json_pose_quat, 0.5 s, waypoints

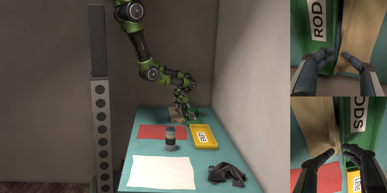R 467 -85 858, 14 -3 -99, 96 -25 14, 20, tips 0 -19 145, 12 18 147, -12 18 147. L 515 99 855, 14 -3 -99, -96 25 -14, 20, tips 0 19 145, 12 -18 146, -12 -18 147. Base. Camera -136 -1674 1491, 19 94 -28, 98 -20 -1
{"right": {"position": [0.467, -0.085, 0.858], "rotation": [0.055, 0.789, 0.610, 0.046], "gripper": 0.020, "thumb": [0.000, -0.019, 0.145], "index": [0.012, 0.018, 0.147], "middle": [-0.012, 0.018, 0.147]}, "left": {"position": [0.515, 0.099, 0.855], "rotation": [0.046, -0.609, 0.790, -0.054], "gripper": 0.020, "thumb": [0.000, 0.019, 0.145], "index": [0.012, -0.018, 0.146], "middle": [-0.012, -0.018, 0.147]}, "base": [0.000, 0.000, 0.000]}

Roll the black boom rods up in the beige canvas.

{"right": {"position": [0.465, -0.090, 0.860], "rotation": [0.056, 0.789, 0.610, 0.045], "gripper": 0.021, "index": [0.012, 0.018, 0.146], "middle": [-0.012, 0.019, 0.147]}, "left": {"position": [0.513, 0.089, 0.855], "rotation": [0.044, -0.609, 0.790, -0.053], "gripper": 0.011, "thumb": [0.000, 0.014, 0.144], "index": [0.012, -0.014, 0.146], "middle": [-0.012, -0.014, 0.146]}, "base": [0.000, 0.000, 0.001]}
